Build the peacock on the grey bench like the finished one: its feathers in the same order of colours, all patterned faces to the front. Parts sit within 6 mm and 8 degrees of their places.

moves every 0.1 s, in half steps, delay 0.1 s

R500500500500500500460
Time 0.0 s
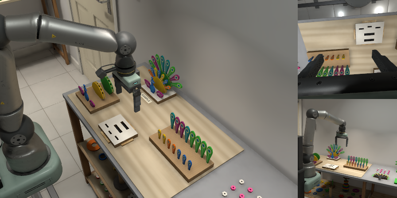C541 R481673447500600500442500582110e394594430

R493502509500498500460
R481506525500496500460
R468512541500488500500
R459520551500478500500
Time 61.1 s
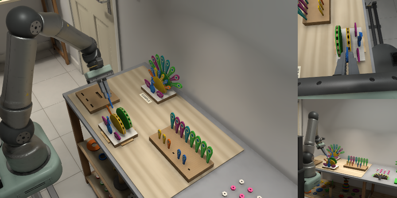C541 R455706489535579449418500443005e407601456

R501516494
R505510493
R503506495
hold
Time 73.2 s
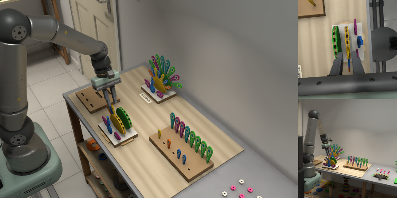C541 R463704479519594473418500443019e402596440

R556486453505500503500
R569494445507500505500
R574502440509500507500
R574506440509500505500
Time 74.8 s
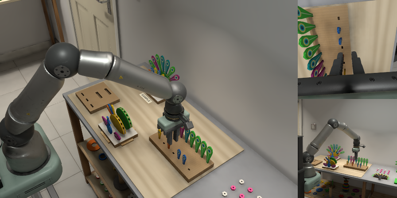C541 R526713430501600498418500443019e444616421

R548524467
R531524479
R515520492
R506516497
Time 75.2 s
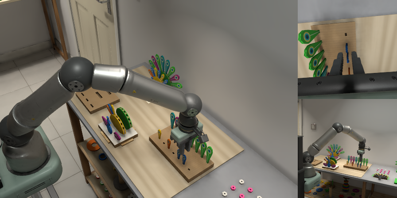C541 R533718425500600500418500443019e451623418

R500508500
hold
hold
R500518500
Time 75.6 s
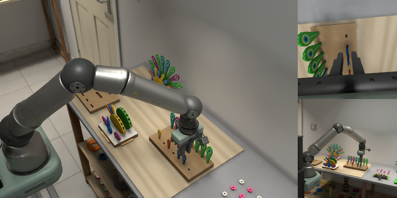C541 R534719425500600500418500443019e451623418

R500536500
R500538500
R500530500
R500518500
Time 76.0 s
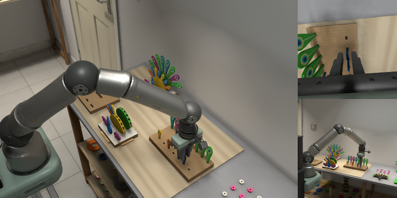C541 R534726425500600500418500443019e453626418

hold
hold
R500500500500500500488
hold
hold
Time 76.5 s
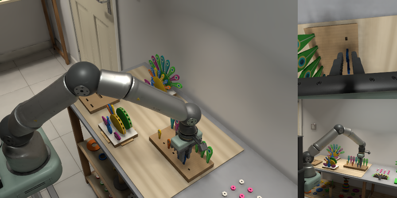C541 R534727425500600500418500443005e454626418

R500500500500500500497
hold
hold
R500486500500500500508
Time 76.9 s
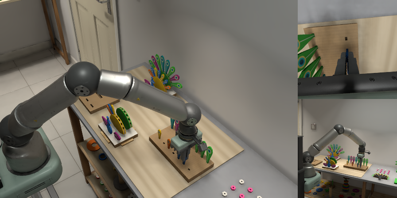C541 R534727425500600500418500443004e454626418

R500472500
R496462499
R489460496
R467456499
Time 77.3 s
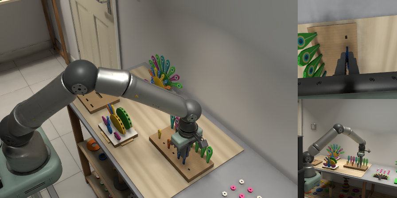C541 R533721425500600500418500443005e451622418

R442456505
R424458519
R418462532
R415468543
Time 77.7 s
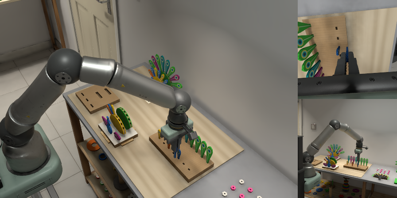C541 R520711427501600500418500443005e437611420

R416474549
R421476556
R422478560
R424480562
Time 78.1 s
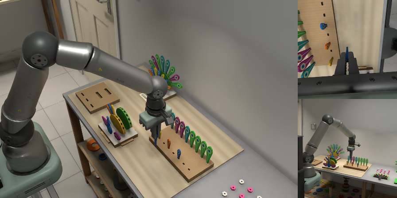C541 R502705439501600500418500443005e422602425

R426482562
R427482565
R427484567
R429488569
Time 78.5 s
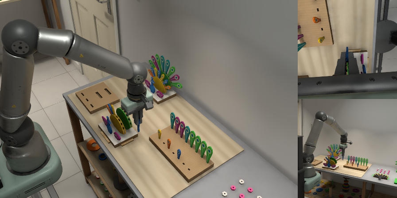C541 R485701453501600500418500443005e409597429

R430490571
R435492566
R442498561
R460506546
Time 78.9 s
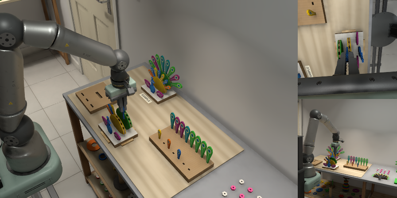C541 R470699467500600499418500443005e400595432

R474512530
R488514514
R497514505
R500512500
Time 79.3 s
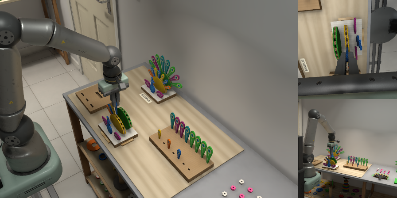C541 R465702473500600500418500443005e400595433

R500508500
R500504500
hold
hold
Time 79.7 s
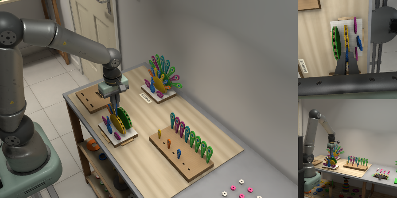C541 R465703473500600500418500443005e401596433

hold
R500504500
R500508500
R502510500
R500510500
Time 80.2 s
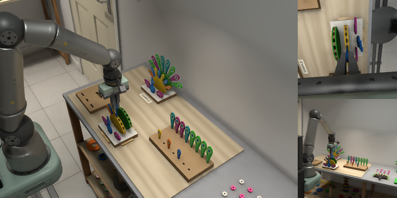C541 R466705473500600500418500443005e402596433

R500512500
R500512500
R500510500
R500510500
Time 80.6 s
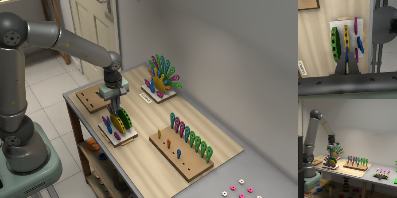C541 R466707473500600500418500443005e403596434

R500512500
R500512498
R500510500
R500510500
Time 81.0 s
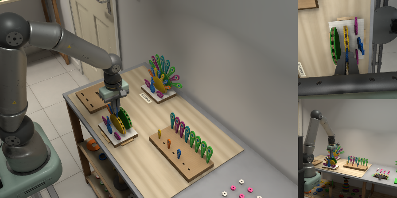C541 R466710473500600500418500443005e405596434

R500512500
hold
R500502500
hold
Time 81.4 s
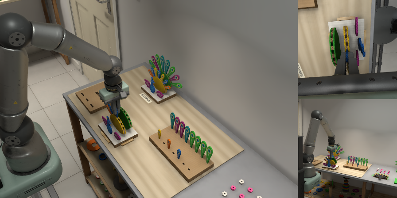C541 R466711473500600500418500443005e406597434

hold
R500500500500500500514
hold
hold
hold
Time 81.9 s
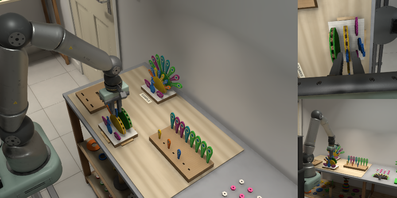C541 R466711473500600500418500443019e406597434

hold
hold
hold
hold
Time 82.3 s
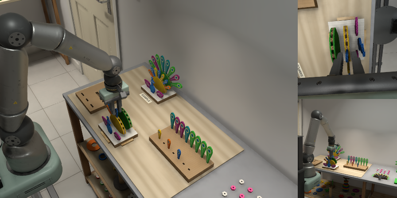C541 R466711473500600500418500443019e406597434

hold
hold
hold
R500482500
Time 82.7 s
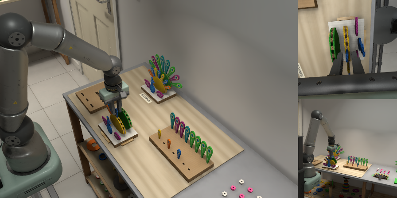C541 R466711473500600500418500443019e406597434

R502464500
R508458497
R519464493
R544474483
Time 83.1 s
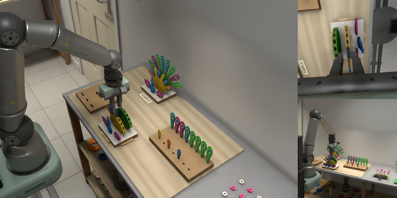C541 R468703472500600500418500443019e402596433

R571488473
R590506468
R594520468
R596530467e583530486
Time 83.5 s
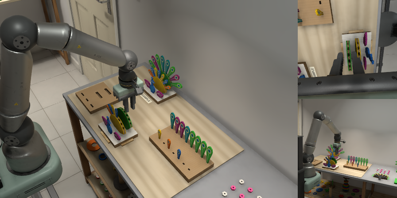C541 R485704466500600500418500443019e415599432

R594536468
R591540470
R583542473
R562540479
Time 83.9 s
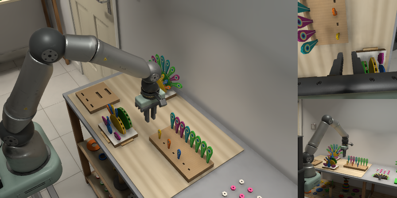C541 R505712460499600500418499443019e433608430

R540536486
R519526495
R506518499
R500508500
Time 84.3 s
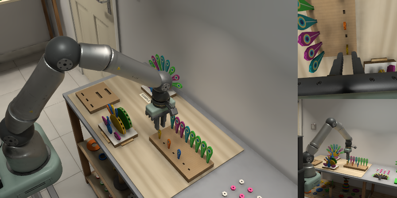C541 R511718458500600500418500443019e439612429

hold
R498500500
hold
R500504500
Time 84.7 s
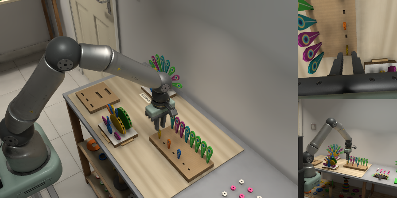C541 R511719458500600500418500443019e439612429

R500518500
R500534500
R500536500
R500530500
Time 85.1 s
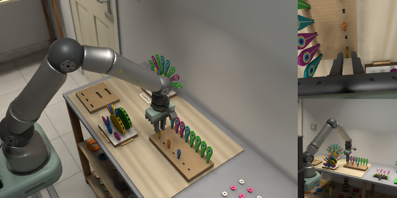C541 R511724458500600500418500443019e442614430

R500518500
hold
hold
R500498500500500500488
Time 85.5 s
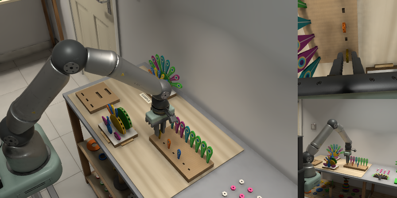C541 R511727458500600500418500443019e443615430

hold
R500500500
R500500500500500500497
hold
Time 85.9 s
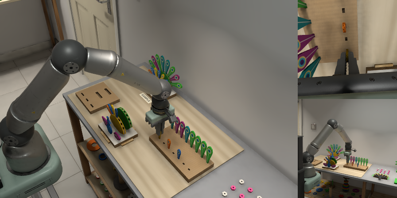C541 R511727458500600500418500443004e443615430

hold
R500488500500500500508
R498474500
R496464501
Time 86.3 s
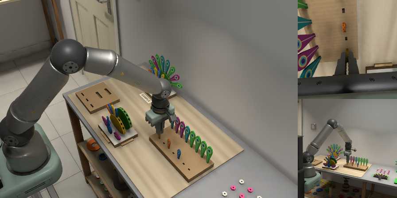C541 R510724458500600500418500443005e442614430

R492458501502500502500
R472448502507500505500
R450442503511500508500
R430446508516500512500
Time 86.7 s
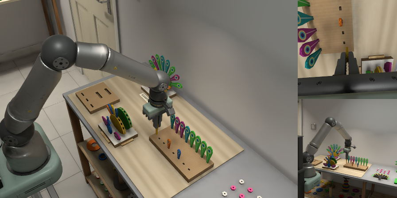C541 R504713458497600504418500443005e434608427

R419452510518500513500
R411458513520500515500
R409466516520500515500
R414476517518498513500
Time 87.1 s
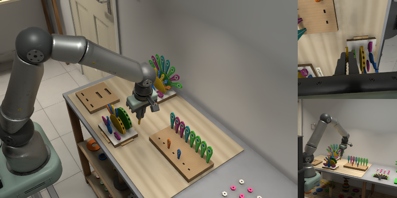C541 R486704461487597519418500443005e419601424

R420484518516498512500
R440496515509500509500
R461508512505500505500
R481514509
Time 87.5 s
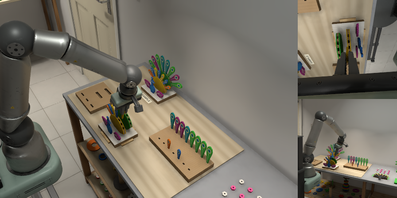C541 R472702464481595526418500442005e411598425

R493514505
R499512504
R498508502
hold
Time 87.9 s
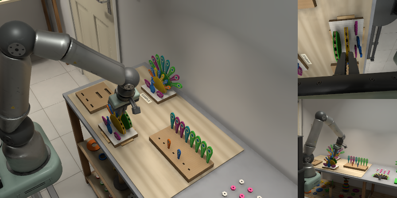C541 R471705465481595526418500442005e412598425

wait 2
R500502500
R500504502
R501506504
R499508504
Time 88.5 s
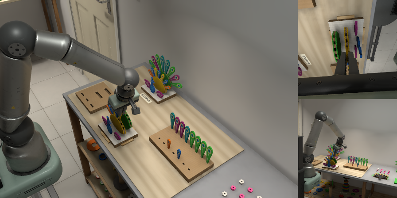C541 R471706465481595526418500442005e412598425

R496510503
R498512502
R498512502
R496512503
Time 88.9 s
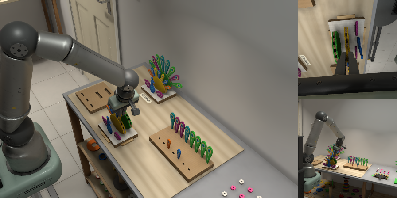C541 R471708466481595526418500442005e414599425

R496510503
R499510504
R499510504
R498510502
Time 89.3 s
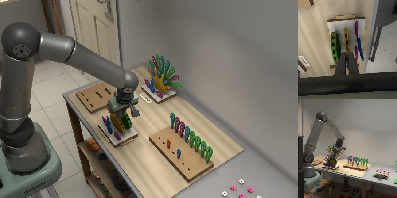C541 R470710467481595526418500442005e415599425

R498510502
R498510502
hold
hold
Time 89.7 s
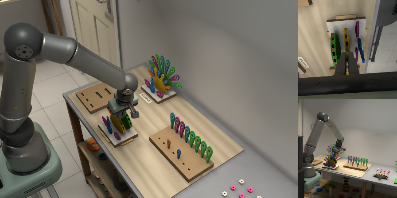C541 R470712467481595526418500442005e416600425

hold
hold
hold
R500500500500500500514
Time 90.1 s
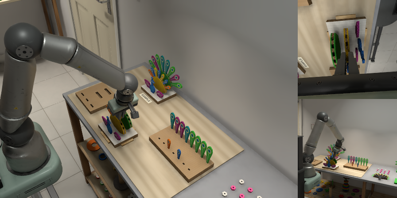C541 R470712467481595526418500442005e416600425

hold
hold
hold
hold
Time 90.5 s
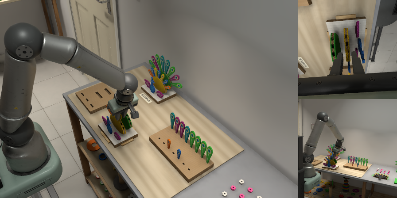C541 R470712467481595526418500442019e416600425

hold
hold
hold
hold
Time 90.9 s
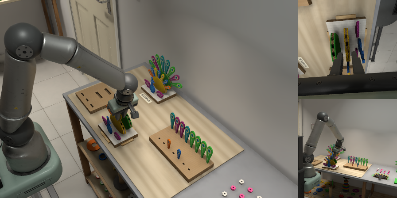C541 R470712467481595526418500442019e416600425

hold
hold
hold
hold
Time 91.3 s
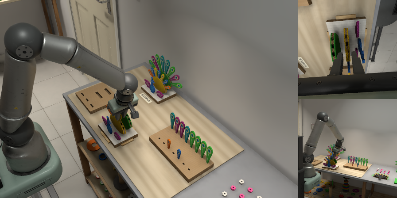C541 R470712467481595526418500442019e416600425

hold
hold
hold
hold
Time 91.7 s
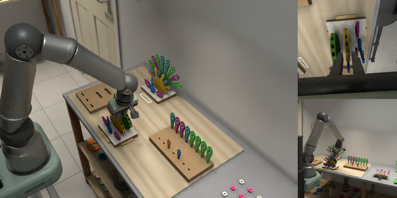C541 R470712467481595526418500442019e416600425

hold
R503484495
R507468491
R512462486
